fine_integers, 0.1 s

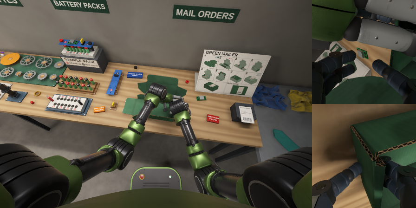R 511 -127 36, 39 24 -89, 17 93 32, 5, tips 0 -10 147, 12 10 146, -12 14 144. L 552 -148 111, 10 -81 -58, 28 58 -77, 25, tips 0 21 145, 12 -20 146, -12 -21 147. Base. Head 0 60. Camera 99 -1 878, 50 0 -87, 0 -100 0
51107,-12652,3582,3203,27166,4083,498,0,-1024,14698,1151,1012,14628,-1152,1356,14398,55206,-14809,11096,3001,25923,-13125,2461,0,2132,14514,1151,-2010,14617,-1152,-2067,14672,0,0,0,8,10498

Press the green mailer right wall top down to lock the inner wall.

51084,-12599,3205,3210,27191,4115,0,0,532,14031,1152,-557,13941,-1151,-46,13788,55202,-14235,8733,2822,25920,-13179,2458,0,2157,14521,1151,-2054,14606,-1152,-2021,14615,0,-5,0,14,10497
